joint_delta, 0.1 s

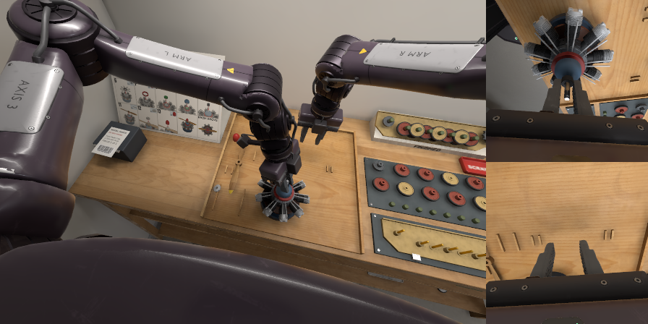R joints 105 11 -128 72 -60 24 -28, 577 -97 121, 0 0 -100, 1 -100 0, 37. L joints 99 22 -108 108 -55 11 68, 389 -42 144, -12 -33 -94, 94 -33 0, 17. Torso joints 772. Base. Head 13 58. Camera 125 15 649, 52 12 -85, 23 -97 0

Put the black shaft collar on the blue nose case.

R500500500500500500500500 L496498498496502496498483 B500500500
